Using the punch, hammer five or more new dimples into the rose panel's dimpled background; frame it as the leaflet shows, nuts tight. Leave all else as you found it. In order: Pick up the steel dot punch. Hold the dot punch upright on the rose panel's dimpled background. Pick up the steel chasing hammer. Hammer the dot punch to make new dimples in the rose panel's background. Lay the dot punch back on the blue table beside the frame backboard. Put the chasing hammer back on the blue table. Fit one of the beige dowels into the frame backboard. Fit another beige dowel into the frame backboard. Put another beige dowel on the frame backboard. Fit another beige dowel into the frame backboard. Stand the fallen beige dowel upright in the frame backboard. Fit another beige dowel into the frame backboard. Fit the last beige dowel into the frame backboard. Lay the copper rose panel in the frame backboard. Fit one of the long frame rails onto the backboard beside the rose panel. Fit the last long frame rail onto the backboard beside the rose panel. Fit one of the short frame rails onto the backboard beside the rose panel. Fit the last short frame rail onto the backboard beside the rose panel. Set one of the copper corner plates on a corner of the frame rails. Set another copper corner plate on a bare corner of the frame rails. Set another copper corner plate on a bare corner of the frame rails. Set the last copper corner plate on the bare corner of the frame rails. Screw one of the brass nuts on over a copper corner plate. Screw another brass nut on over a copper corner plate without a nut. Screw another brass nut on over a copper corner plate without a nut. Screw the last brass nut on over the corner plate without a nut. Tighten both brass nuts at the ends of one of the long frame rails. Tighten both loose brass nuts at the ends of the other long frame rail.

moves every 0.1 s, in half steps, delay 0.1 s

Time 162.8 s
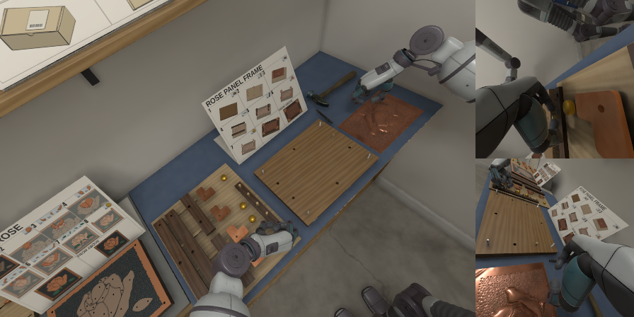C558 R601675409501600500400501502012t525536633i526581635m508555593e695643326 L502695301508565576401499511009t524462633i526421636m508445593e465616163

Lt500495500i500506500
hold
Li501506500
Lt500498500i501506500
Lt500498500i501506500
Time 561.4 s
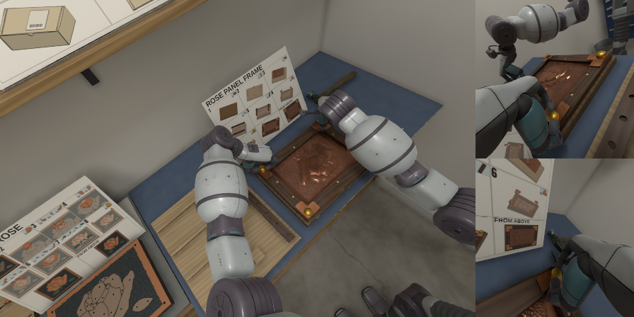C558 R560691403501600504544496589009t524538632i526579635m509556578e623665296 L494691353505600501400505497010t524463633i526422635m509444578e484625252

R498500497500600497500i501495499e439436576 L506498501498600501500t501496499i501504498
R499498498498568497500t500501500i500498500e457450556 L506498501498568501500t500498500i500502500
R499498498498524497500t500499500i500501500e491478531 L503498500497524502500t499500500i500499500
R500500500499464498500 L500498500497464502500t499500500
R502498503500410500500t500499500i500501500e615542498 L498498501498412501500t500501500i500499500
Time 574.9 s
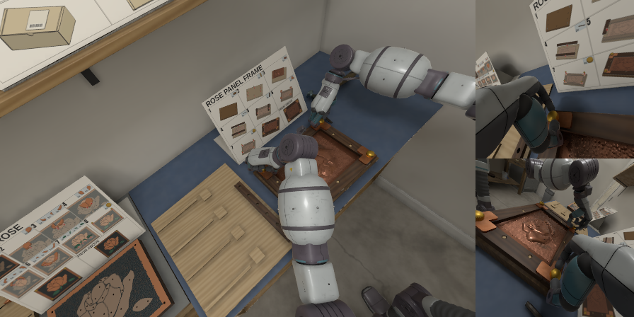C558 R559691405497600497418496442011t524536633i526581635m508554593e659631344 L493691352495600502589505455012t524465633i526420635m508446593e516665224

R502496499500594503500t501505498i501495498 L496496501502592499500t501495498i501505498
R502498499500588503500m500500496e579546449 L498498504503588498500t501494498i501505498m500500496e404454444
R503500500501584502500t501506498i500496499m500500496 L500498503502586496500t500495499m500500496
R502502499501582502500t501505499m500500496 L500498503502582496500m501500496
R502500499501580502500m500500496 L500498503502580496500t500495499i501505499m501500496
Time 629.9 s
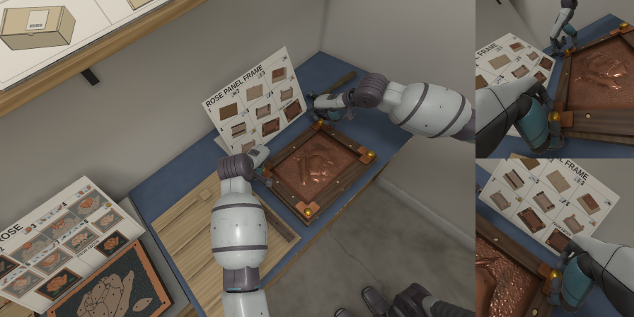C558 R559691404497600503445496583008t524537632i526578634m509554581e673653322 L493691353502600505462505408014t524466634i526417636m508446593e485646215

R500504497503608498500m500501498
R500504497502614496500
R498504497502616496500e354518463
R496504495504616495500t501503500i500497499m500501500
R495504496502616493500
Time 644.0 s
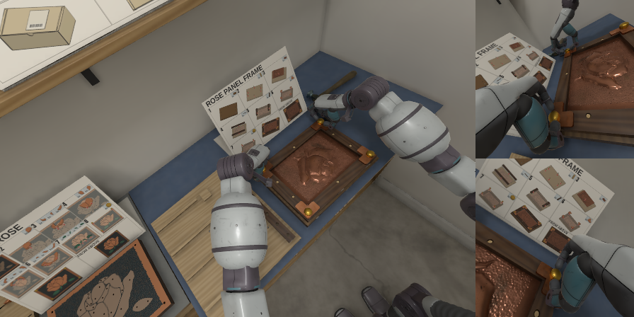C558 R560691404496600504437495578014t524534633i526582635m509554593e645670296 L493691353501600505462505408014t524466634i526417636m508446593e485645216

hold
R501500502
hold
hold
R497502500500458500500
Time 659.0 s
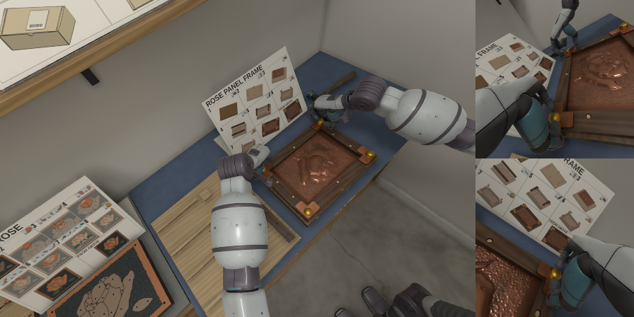C558 R560691404498600505438495578014t524534633i526582635m509554591e673655320 L493691353501600505462505408014t524466634i526417636m508446593e485646216

hold
hold
Rm500500501
R500498500
hold
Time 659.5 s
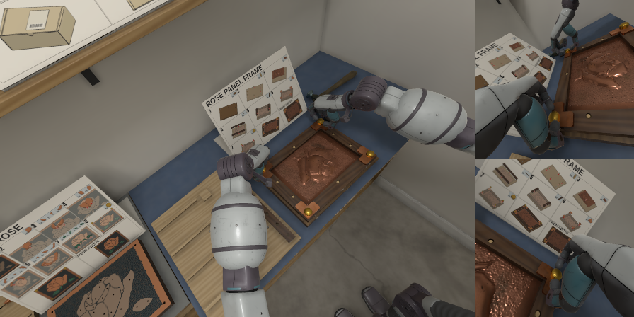C558 R560691404497600504437495578014t524534633i526582635m509554593e673655320 L493691353501600505462505408014t524466634i526417636m508446593e485646216

hold
hold
hold
Re491508491
R498500501e474524474
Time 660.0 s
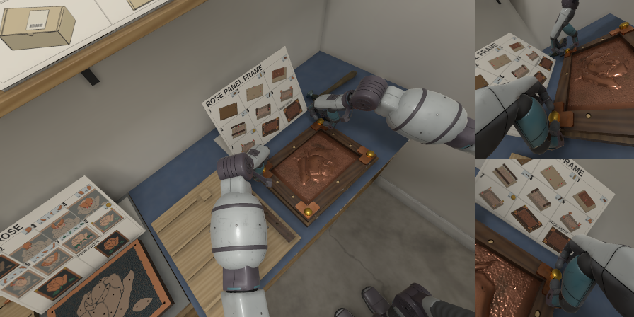C558 R560691404497600504437495578014t524534633i526582635m509554593e672656319 L493691353501600505462505408014t524466634i526417636m508446593e485645216

Re460534460
R500502500e454536454
Re451532454
Re449530453
Re447528455
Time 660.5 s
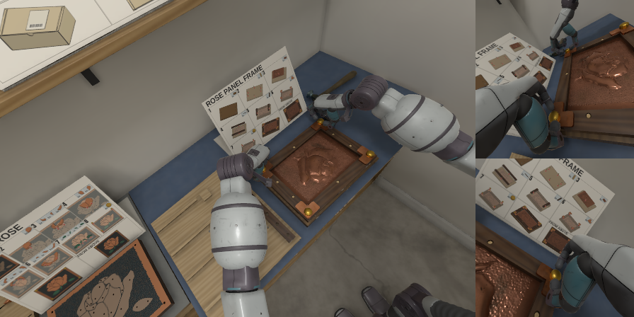C558 R559691404497600504437495578014t524534633i526582635m509554593e660664307 L493691353502600505462505408014t524466634i526417636m508446593e485645216

R500500500e443524455
R500500500e441520456
Re439516458
R500500500e455512469
Re479506485
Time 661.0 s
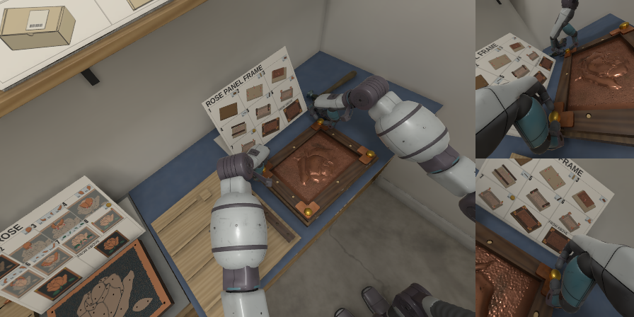C558 R559691404497600504437495578014t524534633i526582635m509554593e646669296 L493691353502600505462505408014t524466634i526417636m508446593e485646216

hold
hold
hold
hold
R498502501500458500500
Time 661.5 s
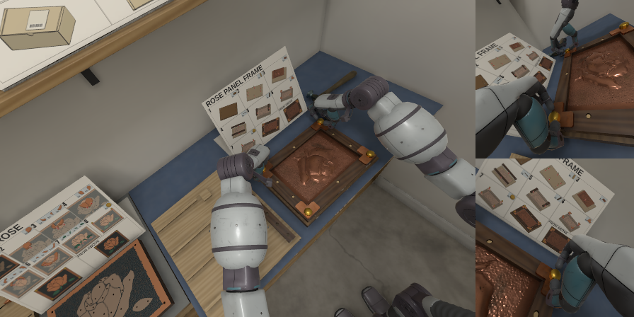C558 R560691404497600504437495578014t524534633i526582635m509554593e645670296 L493691353502600505462505408014t524466634i526417636m508446593e485646216

R498502501500416500500
R502500506498398501500e551448597
R500500503497394502500
R497498502497390502500e491426603
R496498501498386501500
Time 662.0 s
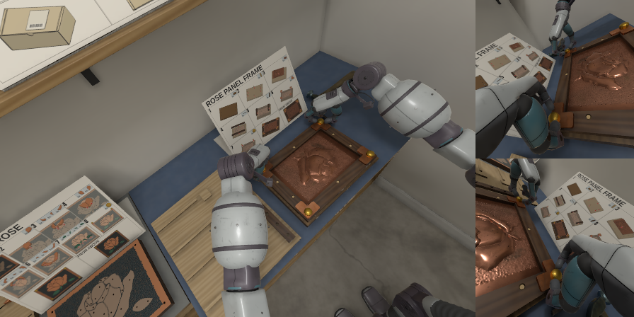C558 R559691404496600501400496499014t524534633i526582635m509554593e654656320 L493691353501600505462505408014t524466634i526417636m508446593e485646216

R494498499497384502500
R497498500496386501500
R498496501497414500500i500497500
R498494501497458500500i500496500
R502498499499516498500i500496500
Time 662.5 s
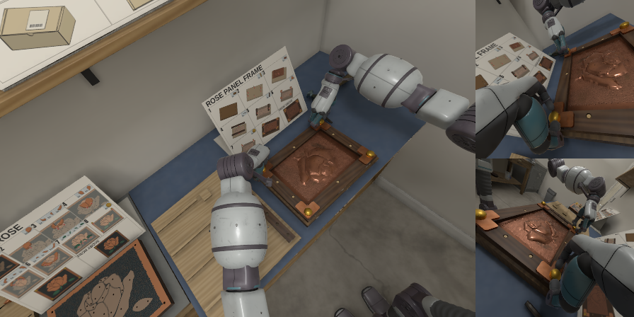C558 R558691404496600496433495426013t524534633i526580635m509554593e639635339 L492691353502600505462505408014t524466634i526417636m508446593e485645216

R503498500499572498500t500502500i500499500
R507500500499604498500t500504499i500498499m500500498e575596420
R507498502500612500500t501507498i501497498m500499496
R503500500501612502500i501495498
R503500500504610502500i501495498m500500496e532578398
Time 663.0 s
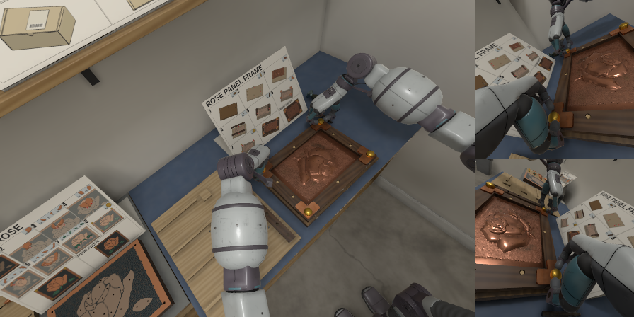C558 R559691404497600499400497503008t524537632i527578634m509553589e654655321 L493691353502600505462505408014t524466634i526417636m508446593e485646216

R503502498504608502500t501504499m500500496
R503504498503606500500i500496499m500500496
R503504498503602500500t501503500i500497500m500500496e442552401
R502504496503602500500t502503500m500500496
R499504496503602498500t502502500i500499500m500501497
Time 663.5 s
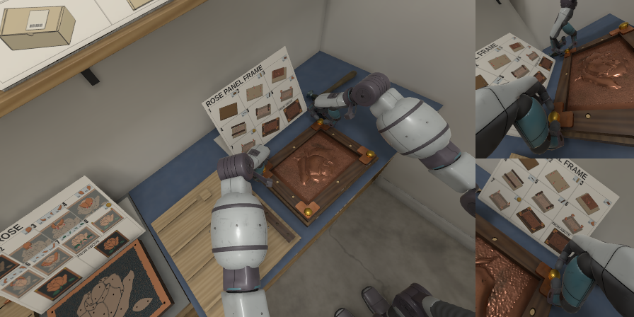C558 R560690404496600503446496584008t523537632i526578634m509554583e644670295 L493691353502600505462505408014t524466634i526417636m508446593e485646216

R499504496502596496500e399508433
R499504496502590496500m500501501e429494470
R499506496502588496500e463484514
R500506497502592496500t501501500i500497500m500500502e473476542
R500504497500594497500e463466557
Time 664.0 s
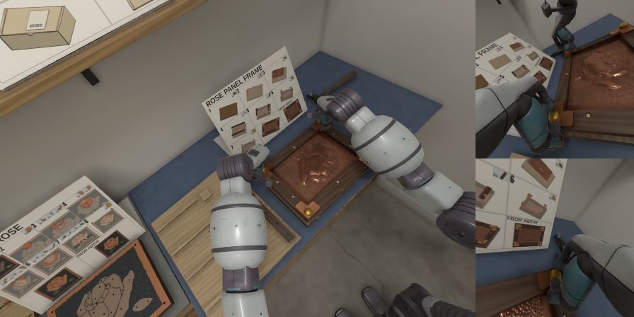C558 R560691403500600504528496596009t524538632i526579635m509555583e627668291 L493691353502600505462505408014t524466634i526417636m508446593e485646216

R498502497499598496500i501497499e448452568
R495502496499602496500t501503499i501496498m500500499e443438581
R496500498499586496500t500502499i500497499e448440571
R500498500499548496500t499500500i500499500m500501500e471462541
R502498499499494498500t500499500i499501500m500500501
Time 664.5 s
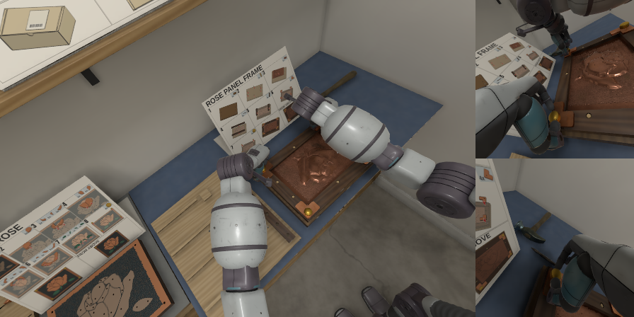C558 R560691403505600503586494551010t523536633i526579635m509555583e616656307 L492691353502600505462505408014t524466634i526417636m508446593e485645216

R503500500500436500500t501499500i500501500e586532502
R504500502500398500500t501498500i500501500
R504500502498384501500i500501500
R502498503500382503500t500498500i500502500e655514515
R500500503501384504500
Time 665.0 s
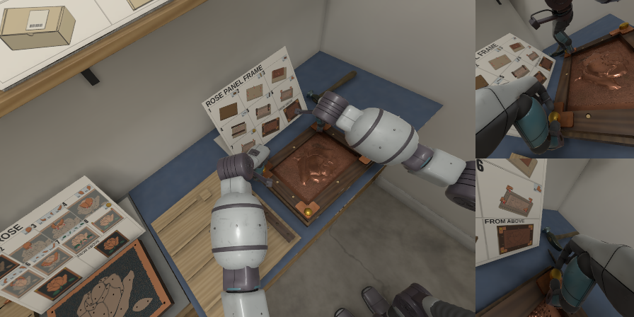C558 R560691404503600505518495598013t524534633i526581635m509555584e647663309 L493690353502600505462505408014t524466634i526417636m508446593e485645216

R500500503499386506500m500500502
R498500501498390504500m500500505e625460552
R500498503498396504500t500500501m500500506
R501498504498406507500m500500506
R500496503498414507500
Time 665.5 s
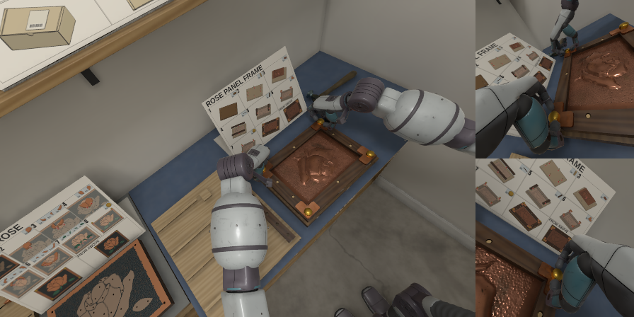C558 R559691404499600504428496569015t524533633i526583635m509554590e675652323 L493691353501600505462505408014t524466634i526417636m508446593e485646216

R498496501496418505500
R498498504498420504500
R498498504498422504500m500500501e477460544
R498498504497420502500
R496498501497414502500
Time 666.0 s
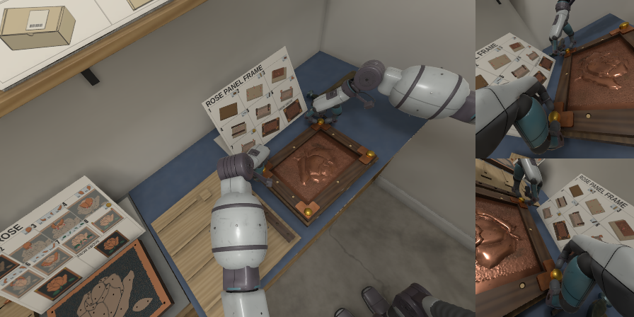C558 R559691404496600501400496501015t524533633i526583635m509554593e674639336 L493691353501600505462505408014t524466634i526417636m508446593e485645216

R496498501498412501500
R494498499497406500500
R494496499499400498500t500501500
R494496499499424498500t500504500i500496500
R497496500499466498500t500505500i500495500
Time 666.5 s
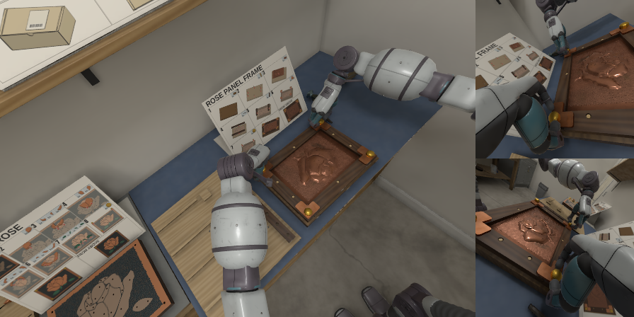C558 R558691404496600497431495428013t524534633i526582635m509554593e650627347 L492691353501600505462505408014t524466634i526417636m508446593e485645216

R502498499499520498500t500499500
R503500500499570498500t500500499i500500499
R506500501499594498500t500503498i500499499m500500497
R504498502500596500500t501506497i501497498m500499496
R501496502502592503500t501505498e589550449
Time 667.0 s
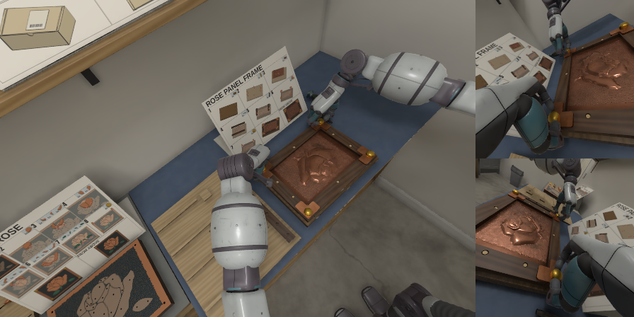C558 R559691404497600498403497476010t524536632i526579635m509554590e667636340 L493691353502600505462505408014t524466634i526417636m508446593e485646215

R502500499502586503500t501505499i501494498m500500496
R502502499502582503500m500500496
R502502499501580502500m500500496
R502502499501582502500m500500496e511550447
R502504499501582502500m500500496
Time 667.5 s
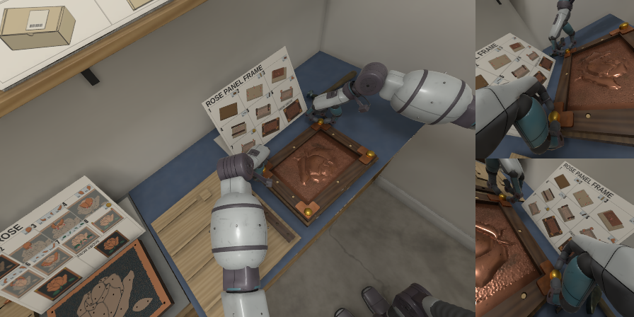C558 R559691404497600501414496551008t523537632i527578634m509554584e678647328 L493691353502600505462505408014t524466634i526417636m508446593e485645215

R503504498503584500500m500500496
R500504497503594498500
R500506497503602498500t502502500i500497499m500501498
R499506496503610498500
R502504496502614496500m500501501e367532451
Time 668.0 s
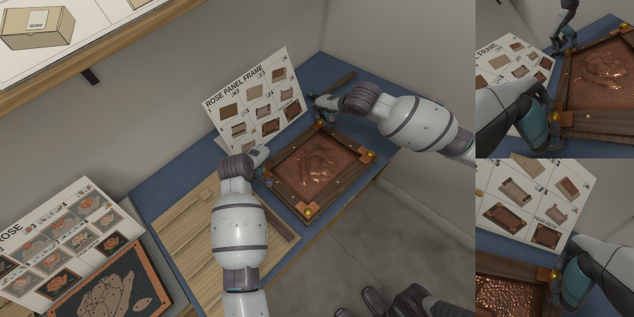C558 R560690404498600504485496599009t523537632i526578634m509555580e660661312 L493691353502600505462505408014t524466634i526417636m508446593e485646216

R499506496502616496500
R496504495501618494500i500498500m500500503e347490481
R495502496501618494500t501502500m500500503
R493502498501612494500i500499500
R493500498501574494500t501501500m500500499
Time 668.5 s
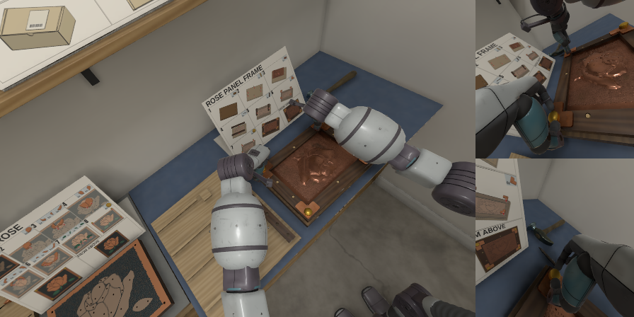C558 R560691403502600503579497561010t523536633i526578634m509555583e621658307 L493691353501600505462505408014t524466634i526417636m508446593e485646216

R498500497501526494500t500500499i500500499m500500498
R503502500500464497500t500499500i500500499e546516501
R504502502502412499500t500498500
R504502502500388500500i500501500e647542501
R504500502501384502500t500498500
